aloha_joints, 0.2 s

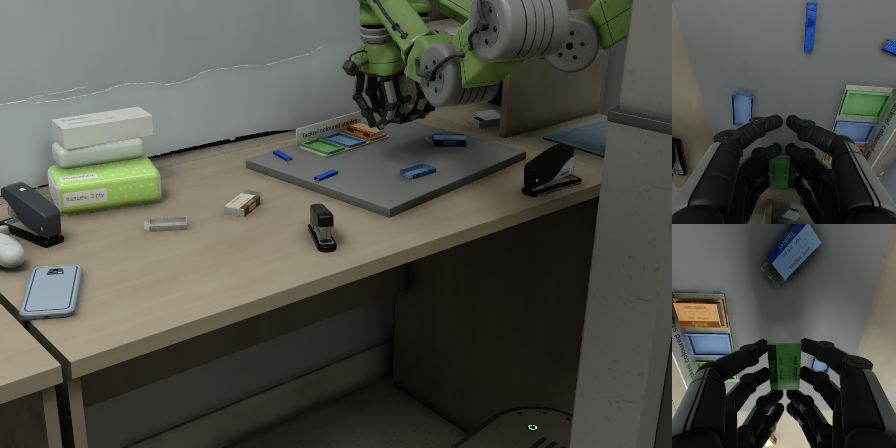R joints -18 -17 57 74 123 149 -42, 441 -60 110, -1 7 -100, -100 -1 0, 32, tips 18 -23 147, 18 25 146, -18 24 146, -18 -23 146. L joints -23 -14 56 72 131 144 -31, 441 10 111, 0 -14 -99, 100 0 0, 3, tips 18 9 146, 18 -10 146, -18 -10 146, -18 10 146. Torso joints 699. Base. Camera -645 1334 625, 62 -68 -39, -74 -67 1
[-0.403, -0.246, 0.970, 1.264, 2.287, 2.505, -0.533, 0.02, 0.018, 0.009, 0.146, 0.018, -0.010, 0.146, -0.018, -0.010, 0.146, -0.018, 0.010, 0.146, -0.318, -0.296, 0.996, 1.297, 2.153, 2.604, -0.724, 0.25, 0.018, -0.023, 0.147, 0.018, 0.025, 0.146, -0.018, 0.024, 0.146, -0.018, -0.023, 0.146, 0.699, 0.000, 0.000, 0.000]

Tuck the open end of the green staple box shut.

[-0.377, -0.276, 1.024, 1.248, 2.243, 2.549, -0.595, 0.02, 0.018, 0.009, 0.147, 0.018, -0.010, 0.146, -0.018, -0.009, 0.146, -0.018, 0.009, 0.147, -0.318, -0.296, 0.996, 1.297, 2.153, 2.604, -0.724, 0.13, 0.018, -0.016, 0.144, 0.018, 0.012, 0.142, -0.018, 0.011, 0.142, -0.018, -0.011, 0.142, 0.699, 0.000, 0.000, 0.000]
